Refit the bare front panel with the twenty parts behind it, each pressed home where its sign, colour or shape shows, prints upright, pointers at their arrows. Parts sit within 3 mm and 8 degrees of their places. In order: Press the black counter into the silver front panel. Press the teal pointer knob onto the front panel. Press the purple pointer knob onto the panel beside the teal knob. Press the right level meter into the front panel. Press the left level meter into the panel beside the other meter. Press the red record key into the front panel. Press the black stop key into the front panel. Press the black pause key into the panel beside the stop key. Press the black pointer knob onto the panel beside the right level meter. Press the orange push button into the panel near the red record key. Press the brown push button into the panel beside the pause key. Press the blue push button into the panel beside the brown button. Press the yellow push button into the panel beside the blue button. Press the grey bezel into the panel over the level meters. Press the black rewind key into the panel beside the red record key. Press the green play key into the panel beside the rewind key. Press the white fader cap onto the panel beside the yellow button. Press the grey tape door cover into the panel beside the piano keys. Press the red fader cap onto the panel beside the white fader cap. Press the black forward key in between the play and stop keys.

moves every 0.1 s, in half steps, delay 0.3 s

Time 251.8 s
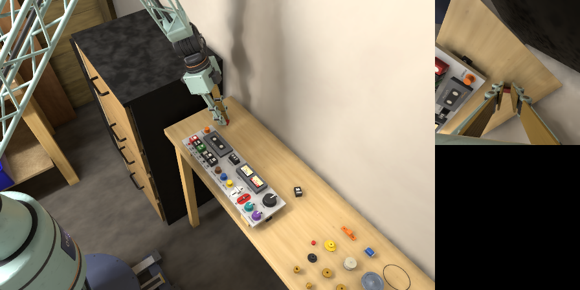C551 R497729471533593487535500594020e429550434

R500462500506502504500
R500466498514506513500
R504488498521508519500
R506498496525508523500
R506498496525508521500
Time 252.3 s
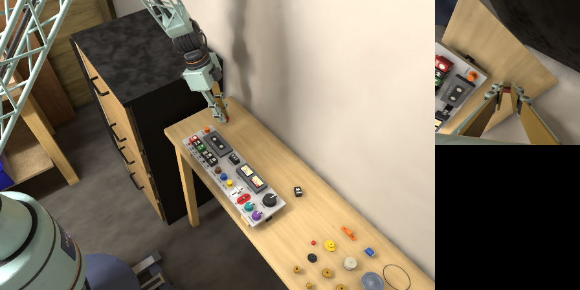C551 R497724471532594490536498593020e429547431

R506498496521508519500
R506500496519508519500
R506498496519506519500
R508498496521506519500
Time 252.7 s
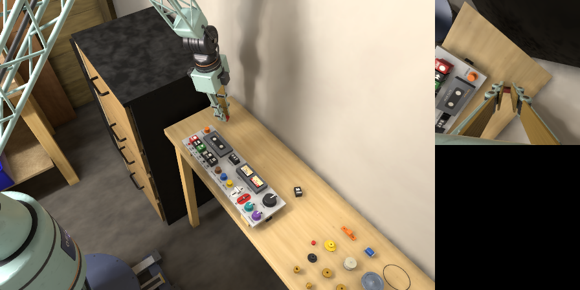C551 R498723470518598503543489590020e434543422

R510500496523508521500
R510500496523508523500
R510500496523508525500
R510500496527510529500
